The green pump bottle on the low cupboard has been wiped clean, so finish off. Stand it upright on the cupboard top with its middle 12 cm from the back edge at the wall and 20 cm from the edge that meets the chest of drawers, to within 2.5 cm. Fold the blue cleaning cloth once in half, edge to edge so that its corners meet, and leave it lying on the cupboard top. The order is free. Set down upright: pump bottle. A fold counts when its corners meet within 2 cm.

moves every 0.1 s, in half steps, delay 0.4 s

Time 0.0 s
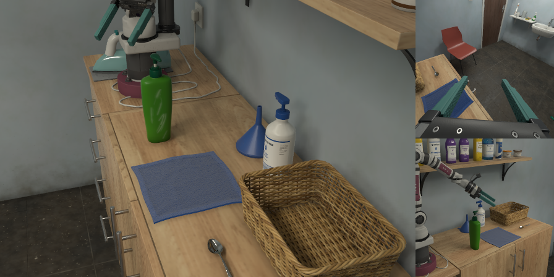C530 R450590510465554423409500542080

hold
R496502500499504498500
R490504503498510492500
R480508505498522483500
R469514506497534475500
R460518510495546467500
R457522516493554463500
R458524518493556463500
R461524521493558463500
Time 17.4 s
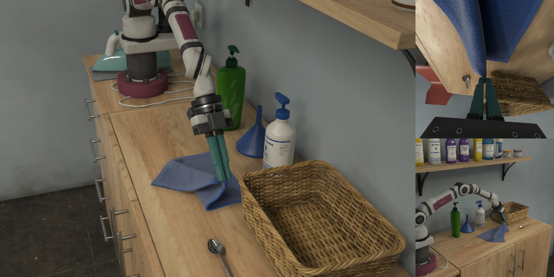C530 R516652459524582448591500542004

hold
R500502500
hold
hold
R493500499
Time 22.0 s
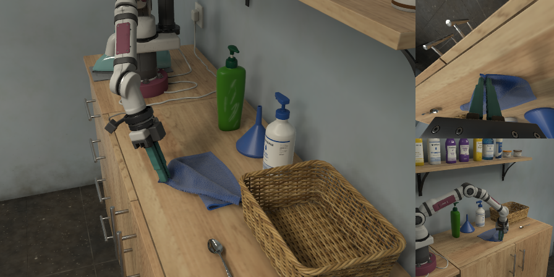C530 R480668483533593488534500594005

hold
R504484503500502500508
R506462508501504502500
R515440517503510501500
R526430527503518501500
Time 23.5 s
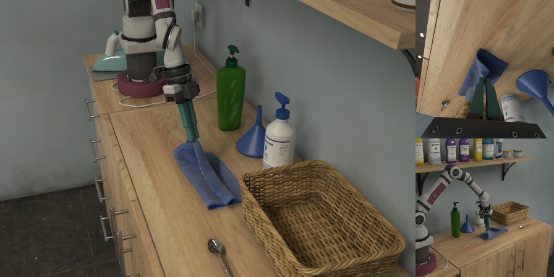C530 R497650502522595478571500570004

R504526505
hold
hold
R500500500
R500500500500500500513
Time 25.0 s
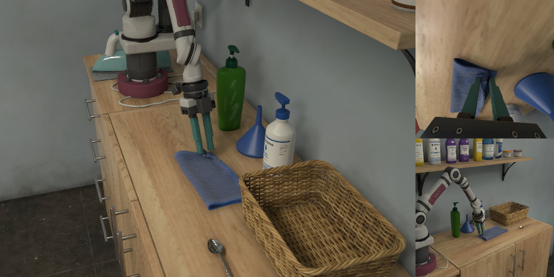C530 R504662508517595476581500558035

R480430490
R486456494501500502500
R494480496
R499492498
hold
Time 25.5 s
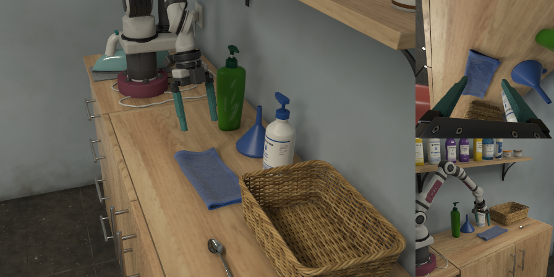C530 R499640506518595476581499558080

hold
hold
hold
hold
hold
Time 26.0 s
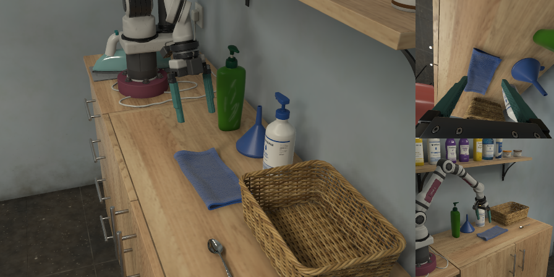C530 R498637506517596476581500558080

hold
hold
hold
hold
hold
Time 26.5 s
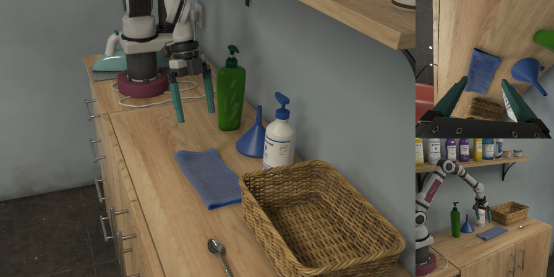C530 R498637506517596476581500558080

hold
hold
hold
hold
hold
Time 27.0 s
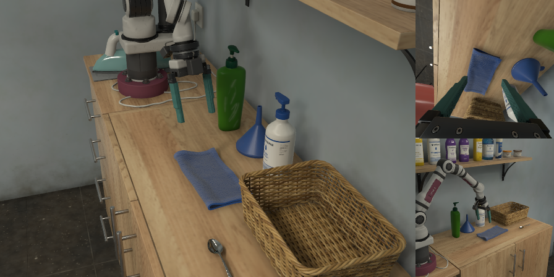C530 R498637506517596476581500558080

done
